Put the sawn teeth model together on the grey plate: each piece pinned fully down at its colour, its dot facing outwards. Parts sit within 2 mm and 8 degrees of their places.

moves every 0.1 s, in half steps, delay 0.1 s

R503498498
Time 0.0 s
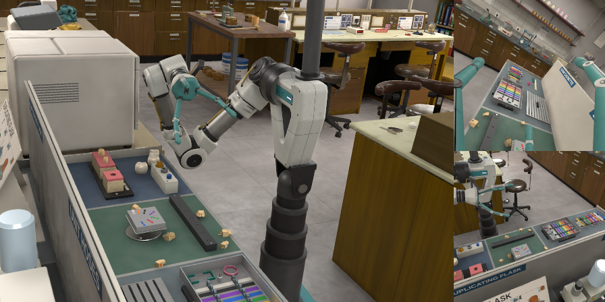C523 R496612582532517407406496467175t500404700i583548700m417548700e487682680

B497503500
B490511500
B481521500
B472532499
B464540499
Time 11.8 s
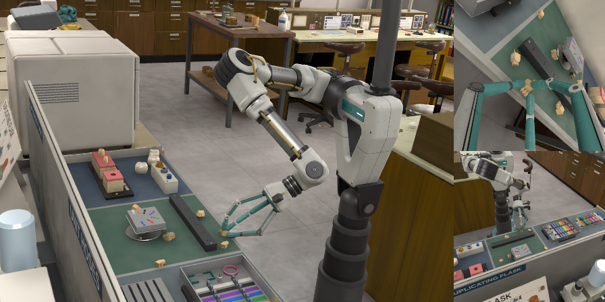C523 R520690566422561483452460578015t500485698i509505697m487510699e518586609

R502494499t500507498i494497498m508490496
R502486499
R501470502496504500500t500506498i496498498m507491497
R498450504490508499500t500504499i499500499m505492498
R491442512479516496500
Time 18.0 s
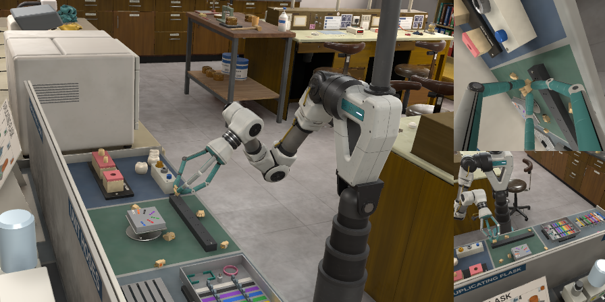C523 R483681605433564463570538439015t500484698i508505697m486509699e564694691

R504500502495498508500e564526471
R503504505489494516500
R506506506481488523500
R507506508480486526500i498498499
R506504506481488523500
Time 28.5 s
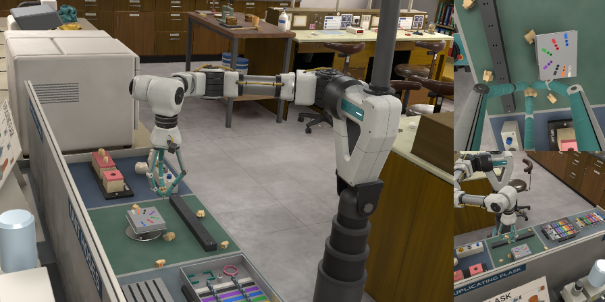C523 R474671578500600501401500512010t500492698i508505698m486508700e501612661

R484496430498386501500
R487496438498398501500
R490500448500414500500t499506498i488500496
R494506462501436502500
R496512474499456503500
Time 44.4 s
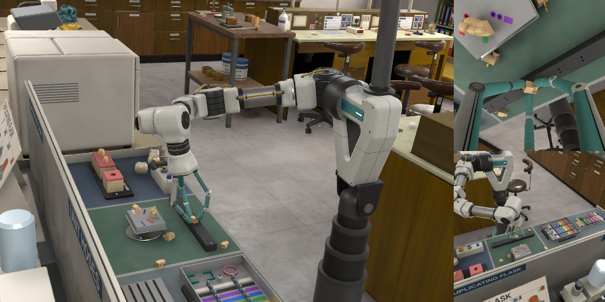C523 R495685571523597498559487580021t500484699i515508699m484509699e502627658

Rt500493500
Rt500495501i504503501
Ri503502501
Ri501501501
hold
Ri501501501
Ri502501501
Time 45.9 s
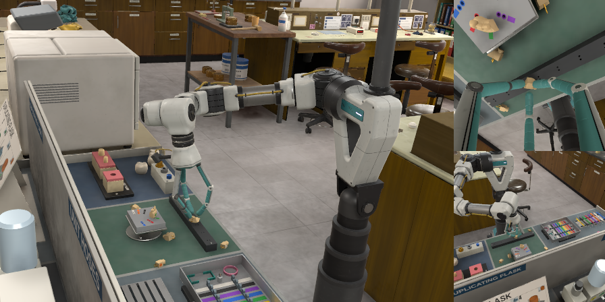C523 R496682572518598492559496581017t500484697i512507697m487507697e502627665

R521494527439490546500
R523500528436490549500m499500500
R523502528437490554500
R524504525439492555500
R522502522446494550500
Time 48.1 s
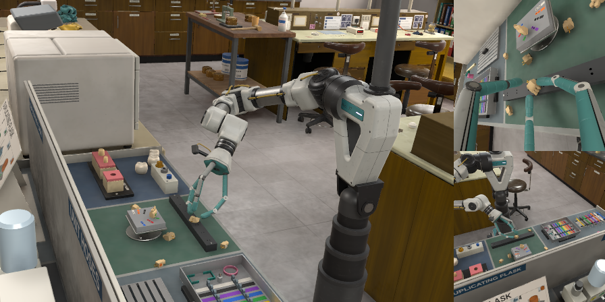C523 R498682574468560427524580555031t500478699i519510699m481511700e526643716

R499508491
hold
hold
Rt500502500i498500500m502500500
Rt500508500i494497500m507497500
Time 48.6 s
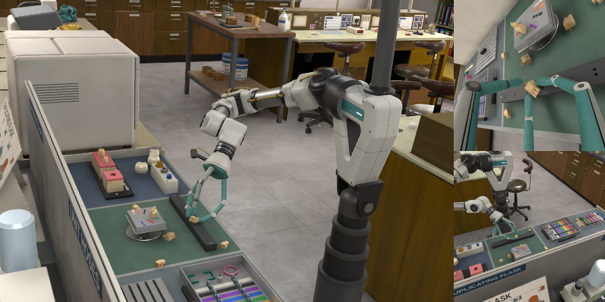C523 R497684573468560427524580555030t500479699i519510699m481509699e525644714

R503500498t500511500i490496500m510496500
Rt500510500i491496500m509496500
Rt500499499i496500498m504499498
Rt500500498i491497496m509497496
Rt500502497i489496495m511497495
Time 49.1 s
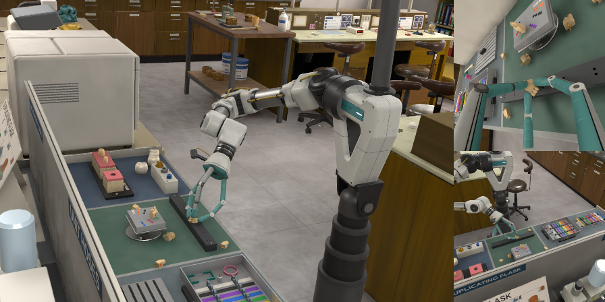C523 R497685573468560427525580555017t500488699i515507699m485506700e525644714

Rt500504498
R502498499m511497496
Ri490498497
R502500499t500497501i494500498m507500498
hold
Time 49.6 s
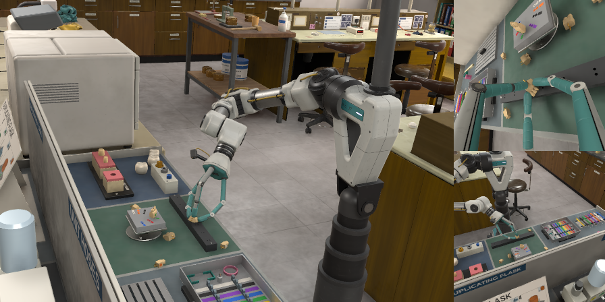C523 R497685573468560427525580555014t500490696i515505698m485505699e525644714

Rt500498501
Rt500497501i496501500m504501499
Rt500499500i495501499m505500498
Ri494500499m506499498
Rt500502500i492498498m507499498
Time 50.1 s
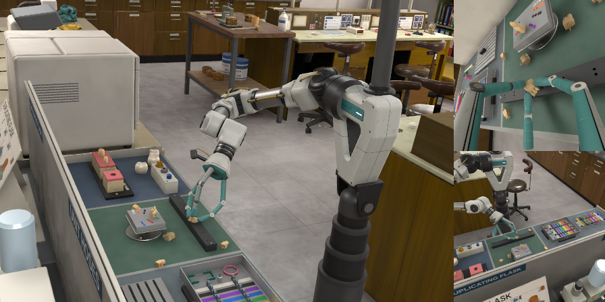C523 R497685573468560427524580555018t500486698i516506699m485505699e525644714

Rt500503499i491497497m509498497
Rt500503499i490497497m510497497
R503492498t500503499i489497497
R503482498
R503474498500498504500
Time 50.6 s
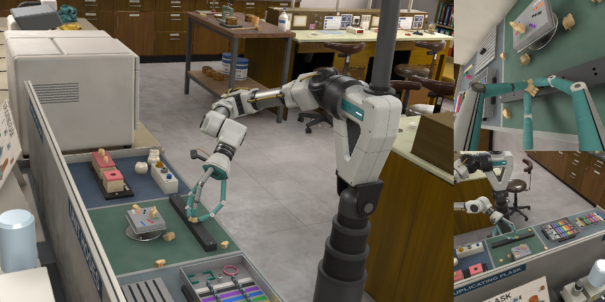C523 R497685573468560427525580555015t500490697i515505698m485505699e525644714

R503470498504496511500t500497501i494500498m507500498
R505476497512488523500e490478499
R507484496520482537500t500498501e485478490
R509492492529472553500t500498501i495500499m505500499
R513496490538464568500i497501499m504501499
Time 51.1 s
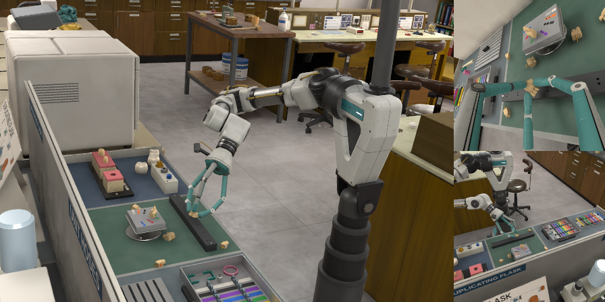C523 R497680572464560429510578561017t500488698i515506698m485505699e523642713

R513496490548458581500t500498500
R514498489555454586500
R513496490561452587500t500500499i495499499m505499499
R512496488564452585500t500502500i493498499m506498498e456466442
R512496488568452583500t500503499i492498498m508497497e454460434
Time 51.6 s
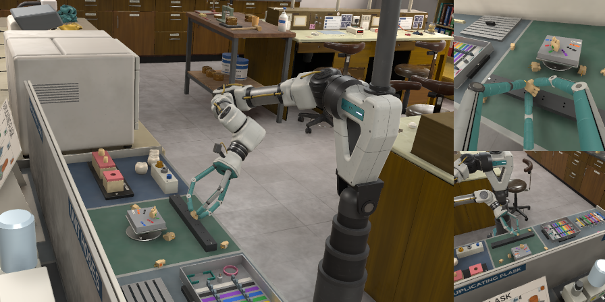C523 R498680571451560437453543577019t500486698i516507698m485507699e517639705

R514498489571452581500t500503499i491497497m509497497e454458427
R514498489575452579500t500503499i490497497m510497497e457456419
R514498489578454577500i490497497m511497497e456452410
R512498488581454573500
R512498488584456571500t500498501i494500499m507499498
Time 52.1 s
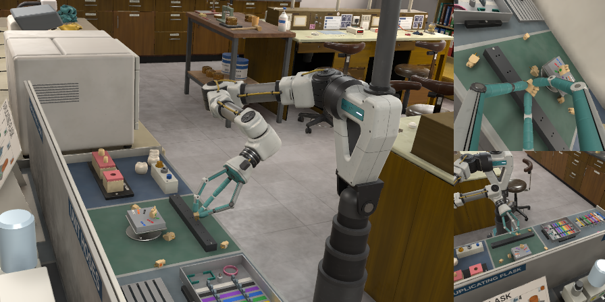C523 R500680570438558446425478563015t500490697i514505698m485505699e508631690

R512498488586456567500t500495502i497502500m504501499
R512498488588458562500
R513498490584462555500e481418381
R511498491574468547500t500500499i496500499m505500499e487396380
R508498493558476535500t500502499i494499498m506499498e497396393
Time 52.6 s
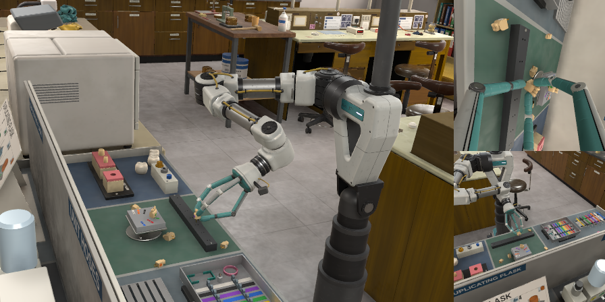C523 R501680569426554460440420504019t500485699i515507699m485506699e501619667

R504498495542484524500t500503499i493498498m507498498e504414416
R503502498525492515500t500503499i492498497m508497497e504442444
R503506501t500503499i491497497m510497497e505462465
R503508501t500503499i490497497m511496496e501478483
hold
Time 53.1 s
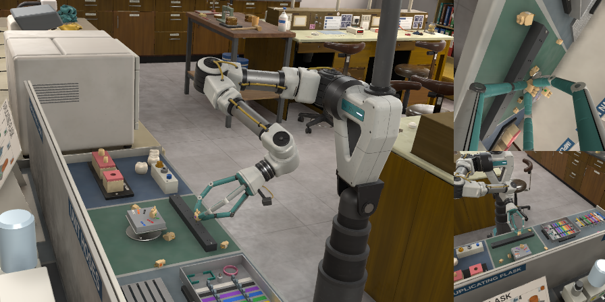C523 R501681568422551465453414480015t500489697i514505698m485505699e501603650

Rt500499500i492499498m509498497
Rt500498501i494500499m507500498
hold
hold
Rm507499498
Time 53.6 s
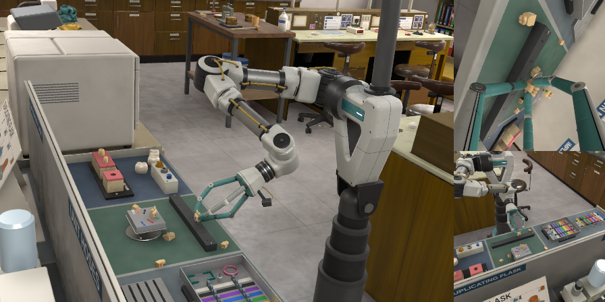C523 R501682569422551465453414479016t500488697i515505698m485506699e501602648

R501500497
hold
hold
R502502499
hold
R502506499
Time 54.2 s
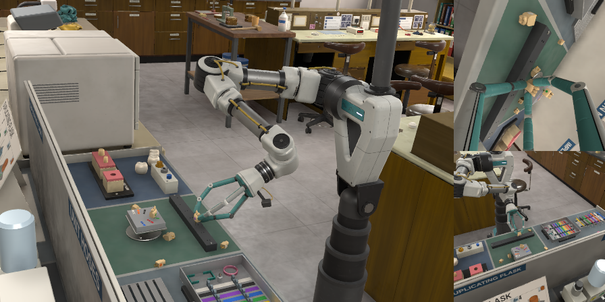C523 R501682568422551465453414479016t500488698i515505698m485506699e501602648

R502508499
R503508498
hold
R503502498
hold
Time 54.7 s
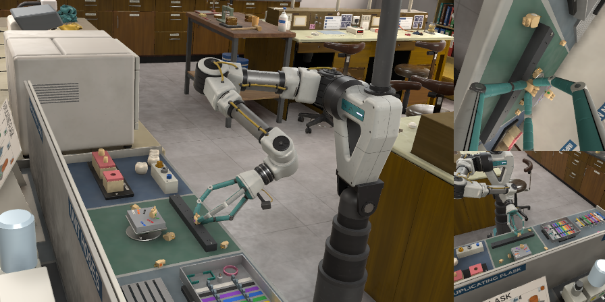C523 R501683568422551465453414479016t500488698i515505698m485506699e501603648

hold
hold
R502498499504500495500
R502496499506500490500
R499494498511502479500
R498494497514504469500
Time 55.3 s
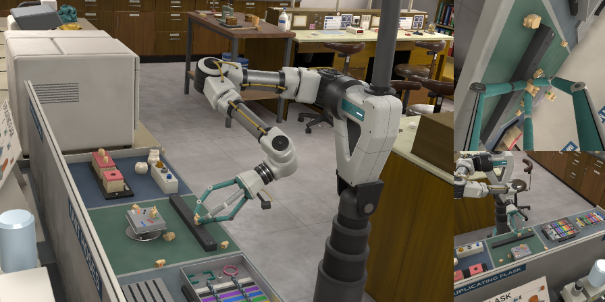C523 R501684568422553466452415479016t500488698i515505698m485506699e501602648

R497494495519504461500
R499494494518504459500t500501500i492499498m508498498
R501494495515504466500t500502499i491498497m510497497
R501494495511502475500
R501494497509500481500t500498500i494499498m507499498
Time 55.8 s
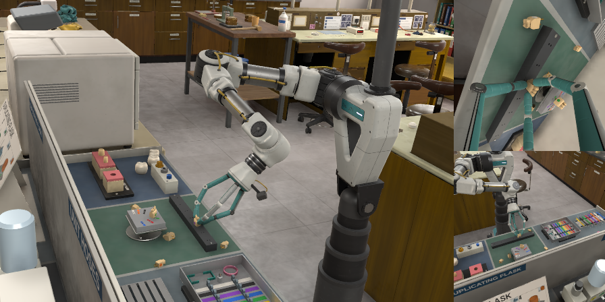C523 R501685569435572474434430472016t500489697i515506698m485506699e501597655

R501494497509500483500t500492502i499503500m501502500
R498494497510500478500t500489503i503505501m497505501
R495492496512500470500i504505501m496505501
R492488495517500458500m495504501
R490486494518500448500m498501500
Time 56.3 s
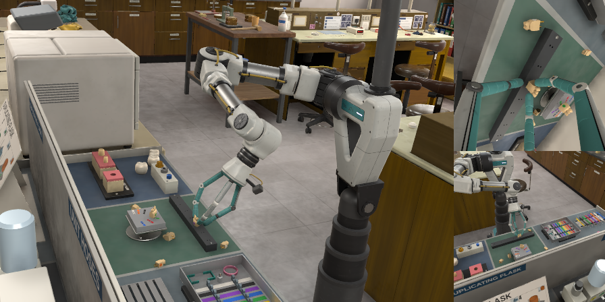C523 R501685568446582480424443468024t500481699i516509699m484509699e501596658

R491486493518500448500
R491488493515500451500
R494492494514500464500
R497492495508500474500t500502500i498499500m502499500
R500490496504506486500t500504499i496498499m504498499
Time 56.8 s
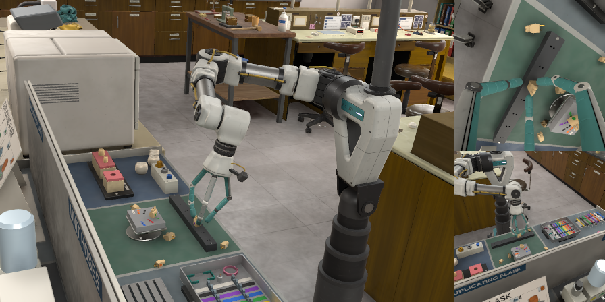C523 R501683568478597492410477463031t500479700i519511699m481511699e501598660

R501482497499516491500t500508497i491495497m509495497
R499468498497532495500t500501500i499500500m501499500
R499458498496550493500t500498501m499501501
R498458497492572491500i501502502
R497466495491590489500
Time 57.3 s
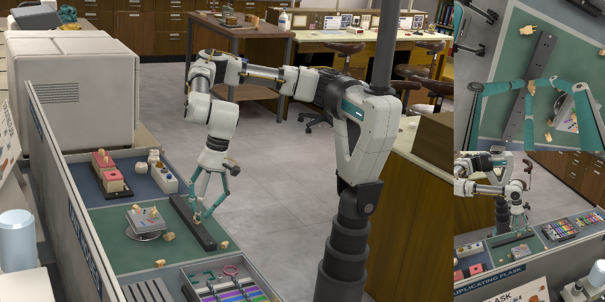C523 R501680568486599495404485476023t500482699i516509699m484509699e501598660

R495478496490602487500
R495488496491608489500
R495494496493612488500i500500499e500498493
R495496496496612489500
R495498496496614489500
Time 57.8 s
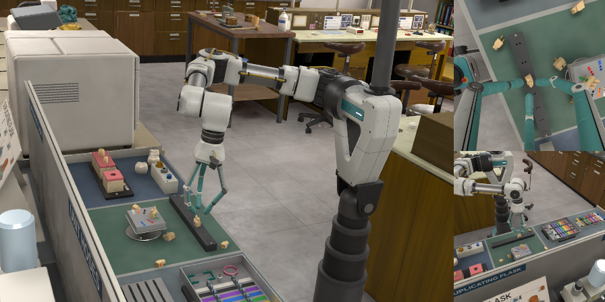C523 R500676568490599496407492535025t500481699i517510700m484510699e501597659

R495498496496614489500
R495498496497612490500
R495498496499608491500
R497504495500596493500
R498510497501582495500
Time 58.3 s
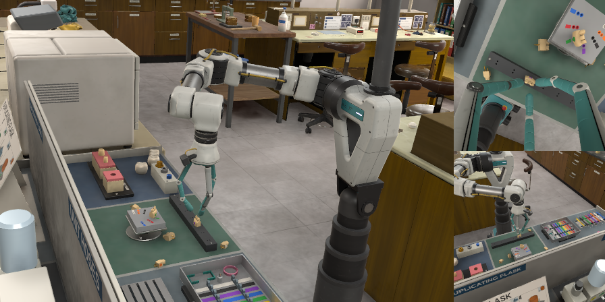C523 R499675567497600499465500594025t500481699i517510699m484510699e501597657

R498514497501560495500
R499516498501542497500
hold
R502506499500512500500
hold
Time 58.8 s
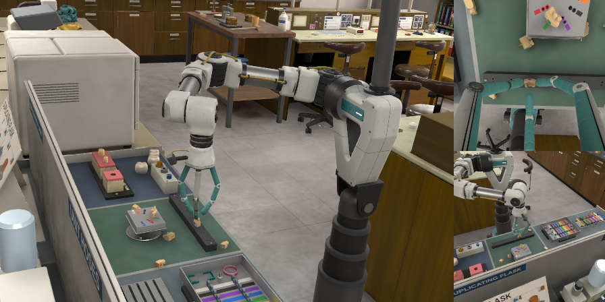C523 R498678567500600500505500600025t500481699i517510699m484510699e501599656

hold
hold
R503500498
R503504498500498500500
R503512498
R502520499500496500500
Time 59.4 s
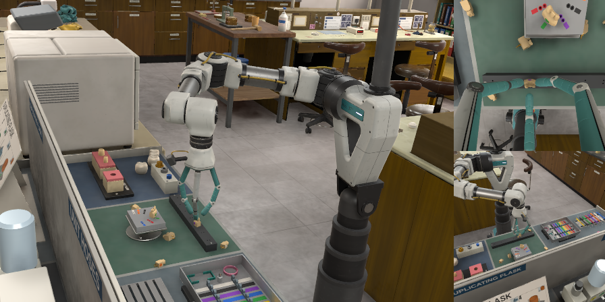C523 R498679567500600500508500600025t500481699i517510699m484510699e501600656

R502526499500496500500
R502528499500496500500
R503522498500496500500
R503516498
hold
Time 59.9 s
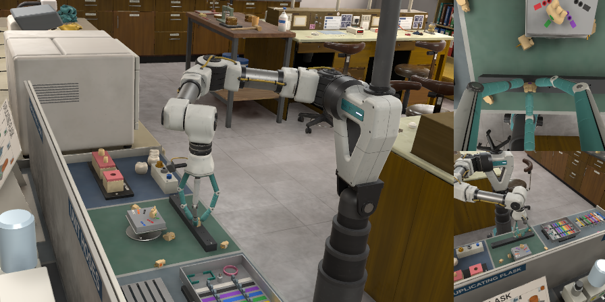C523 R498684567501600500505500600025t500481699i517510699m484510699e501602655

hold
hold
Rt500505500i496498500m504497500
hold
Rt500505500m504497500
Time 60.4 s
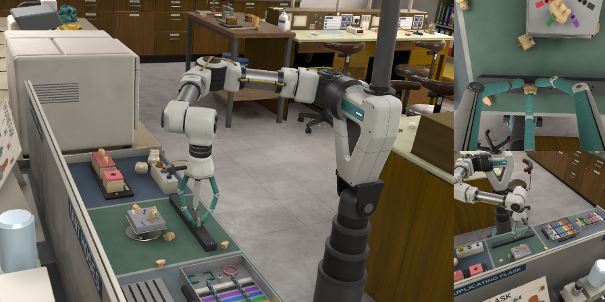C523 R498685567501600500505500600021t500484699i515509699m485508700e501603655

Rt500505500i496498500m505498500
Rt500500499i496498500m501500500
Rt500501499i499499500m502499499
Rt500506498i494497498m508495497
R502500499t500511497i489494495m514492494
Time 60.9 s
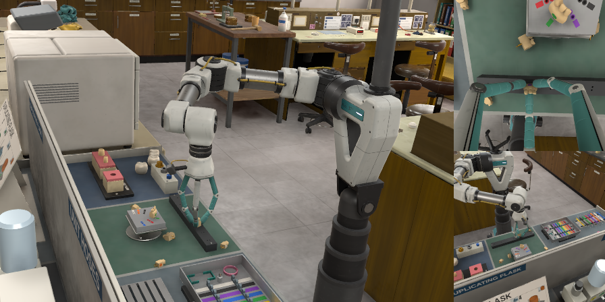C523 R498685567501600500505500600016t500486699i512507700m487508700e501603655

Rt500513496i485492493m517490493
Rt500510496i486493494m518489492
Ri487496496
Ri490501498m517489493
Ri491504499m516488493
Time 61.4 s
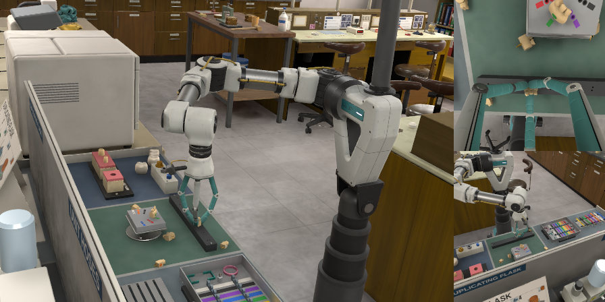C523 R498685567501600500505500600008t500491698i507500696m488509700e501603655

R503500501i491505498m516487493
hold
Ri490506498m516486493
hold
hold
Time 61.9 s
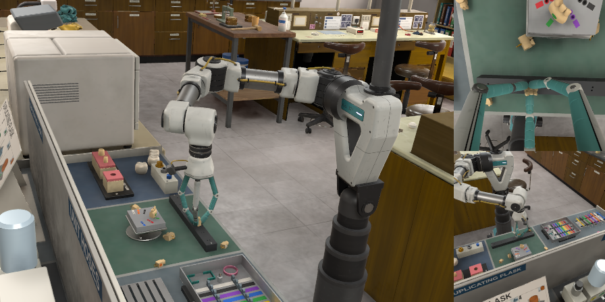C523 R498685567501600500505500600008t500491698i507501697m487508700e501603655

R503492501
R503480501i490507498m516486492
R503458501e502472503
R503436498e503466501
R501422497501508502500t500507498i492494497m521491492e505456504
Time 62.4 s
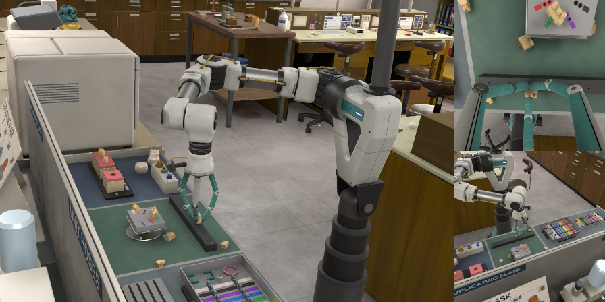C523 R498682567501600500505500600009t500493697i505505697m483506700e501602656

R496420498500516500500t500503500i498496499m517494495
R487432498500536500500
R477450500500554500500t500504499i496500499m514492495
R467472499501578497500t500505498m511491495
R458486499501596497500i494502499m510490496
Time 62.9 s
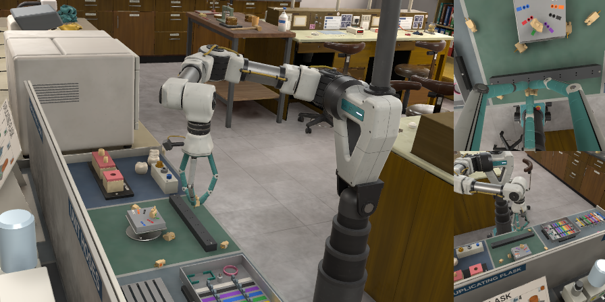C523 R496669567500600500525500597009t500491698i507501697m486509700e502594656

R453494500501608497500
R449496500502616499500
R449496500502618499500t500506498i493500498m514489494
R449498500502620499500t500507497i492499497m516488493
R449498500502620499500t500508497i490498496m517488492
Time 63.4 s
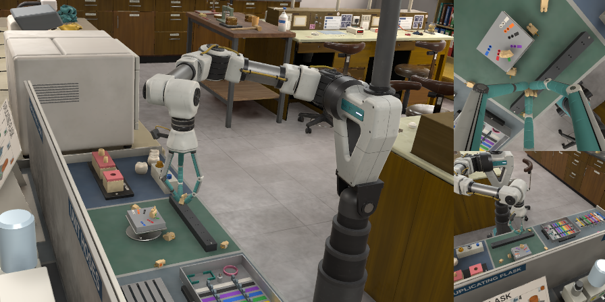C523 R486668567502600499584498553008t500492698i506502697m485507701e502593655

R447498501501620497500i491499497
R448498498502620496500m518488492e502494485
R448498498502620496500e502496485
R448498498503620498500
R451498499503616498500
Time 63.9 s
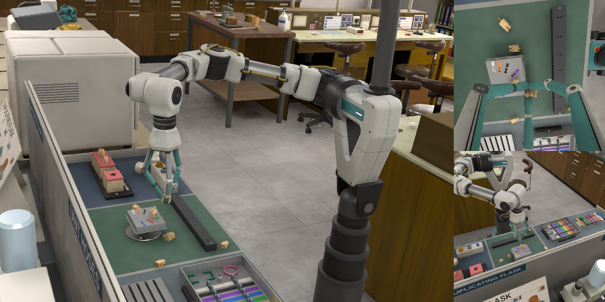C523 R475668567504600498596496474008t500492697i505502697m484507700e502592653

R456498500503602498500
R463498501503586498500
R474510499502564499500t500504499i496502499m513491495
R484522500502544499500
R493534500500524500500
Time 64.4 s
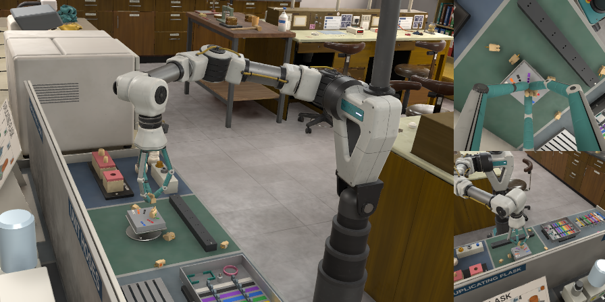C523 R467668567504600498563496422008t500492698i505503697m484507700e502593649

R497536499500512500500
R502526499
hold
hold
hold
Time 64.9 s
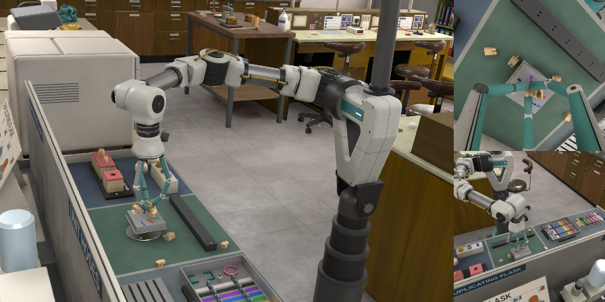C523 R466674567505600498556496417009t500492698i506503697m484507700e502596649

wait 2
R503498501497498499500
R504500502494496501500
R506500506489494502500
R507500508486492504500
R507500508486490504500
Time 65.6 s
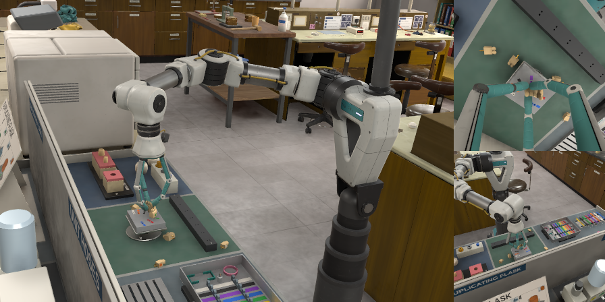C523 R466675568504600494558493419009t500492698i506503697m484507700e502596652

R506500506488492503500
hold
R504502500
R503504498498498501500
R503508498
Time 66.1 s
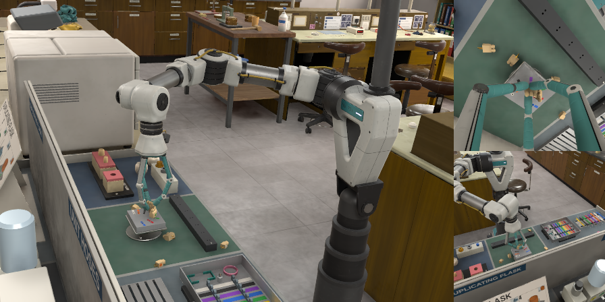C523 R466675568503599488561489422009t500492698i506503697m484507700e501597658

R502510499
R503510501501500502500
R503510501t500506498m514491495
Ri495497498m519493493
R504508500t500507498i493496498m520492493
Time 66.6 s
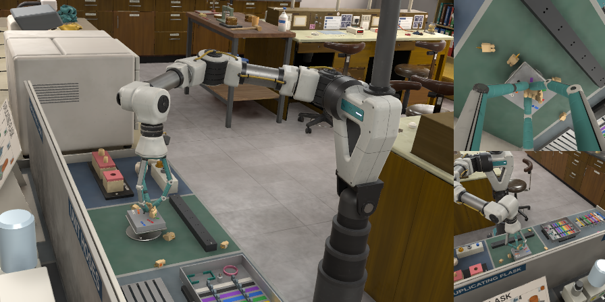C523 R466676568502599488562489422008t500492697i505503696m483506700e501598658

Ri493496497m521491492
R504506500i492497497m519489493
Ri491498497
Ri491499497
R504506500501500502500t500513495i484495494m526484489
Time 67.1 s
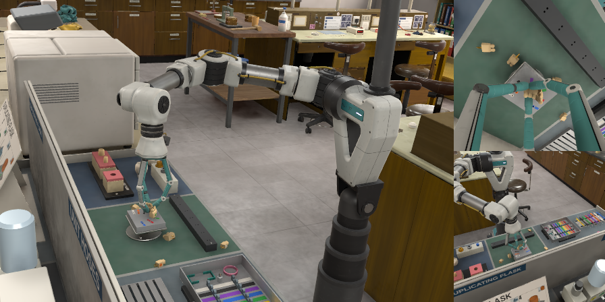C523 R466677568502599488562489422008t500493697i506501696m484507700e501598658

R507508500499498505500t500516493i481493491m530482486
R510512501498498513500i480493491
R512518500496496521500i482496492m530481486
R513520502497496523500i482498493
R512520500496496521500i484494493m530480486
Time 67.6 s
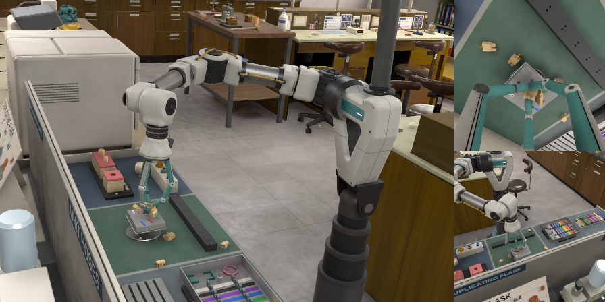C523 R466678568495599486563492423005t500495696i503498694m484507700e501597661

hold
R507510500500498507500
R506504499
R504500500m531482486
R503496498t500508497i492497497m516491494
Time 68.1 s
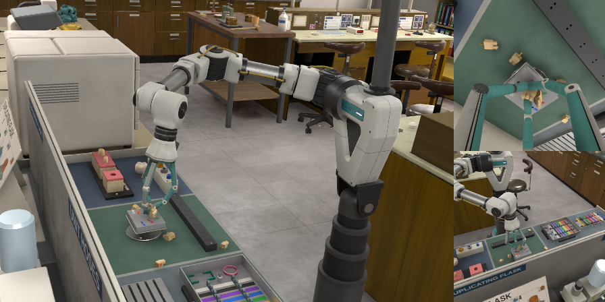C523 R467679568487598484565496424006t500494696i503498694m483506700e501596664

Rt500500499i499500500m501500500
R503494498t500499500i501500500m499501500
Rt500498500i502501500m499501500
R503490498502500499500t500498500i503502500m499501499
R501486497506502494500t500498500
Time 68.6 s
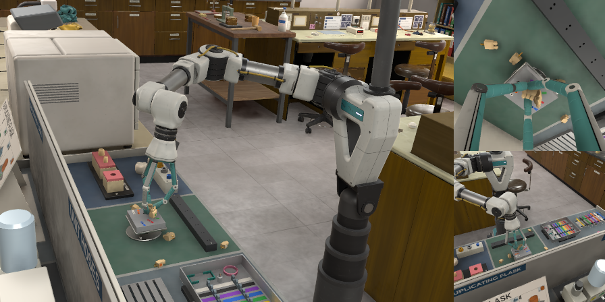C523 R467678568487598484565496424010t500491696i505499695m481507701e502596664

R500474496513504490500m499500500
R499462494520506483500
R499458491524506481500t500498503i503506505m507500500
R499462491522504482500
R501474490515502486500t500499502i501504503m507499499
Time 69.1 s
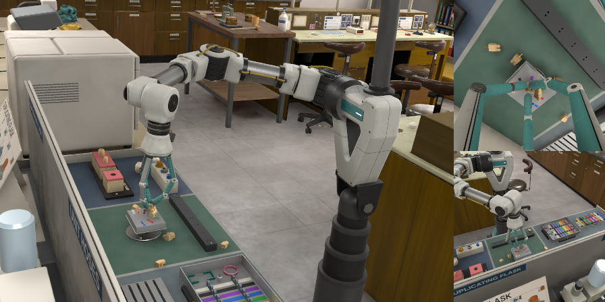C523 R467673568496600495563499422013t500489698i508503698m484508700e502594656

R501486490t500504501i497499501m505497500
R501494490i496498500m505497500
R501498490t500505500i496498500
R500500493t500506500i496498500m505497500
R502502496i496498500m505497500
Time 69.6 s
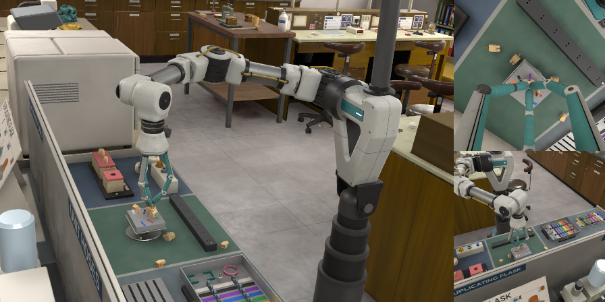C523 R467671566500600500562500422003t500493700i505503699m492505700e503593649

R503506498t500504500m505497500
R503510498t500505498i496497498m505497498
R503516498t500513495i485491493m515492493
R504524500t500521491i476485487m524486487
R504530500t500524489i471482484m528483484
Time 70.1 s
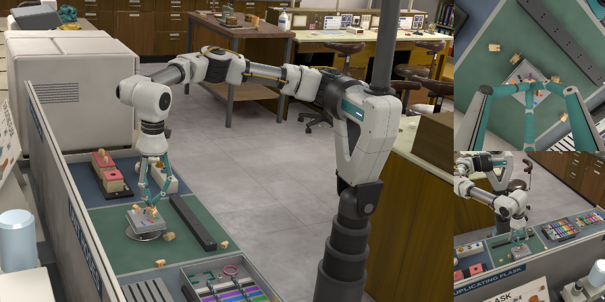C523 R466671566500600500562500422000t500496699i504503700m495503700e502593648

R506536503t500518493i477486489m521487489
R506538503i478486490
R506538506t500512496i483488492m516489492
R504536507t500506499i490491495m510493496
Rm509492496
